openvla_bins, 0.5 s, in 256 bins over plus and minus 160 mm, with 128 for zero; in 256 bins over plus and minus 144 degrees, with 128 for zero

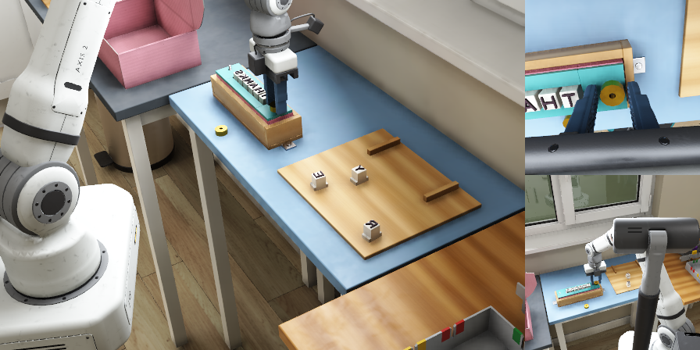R 27 -140 1528, 7 81 58, 43 50 -75, 31. Camera 877, -9 -80 -59

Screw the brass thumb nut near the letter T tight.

128 128 128 128 129 128 38
